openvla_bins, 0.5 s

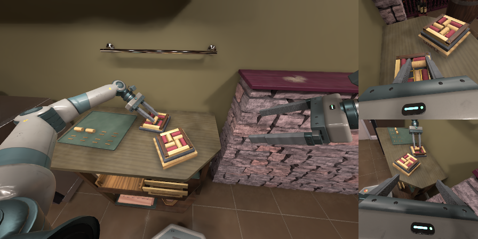R 263 16 391, -58 16 80, 60 -58 55, 128. L -156 -15 751, 72 62 31, -23 64 -73, 50. Base. Camera 1367, 0 -75 -66

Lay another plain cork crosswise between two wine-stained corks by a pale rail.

128 128 128 128 128 128 255 128 139 134 128 127 127 79 128 128 128
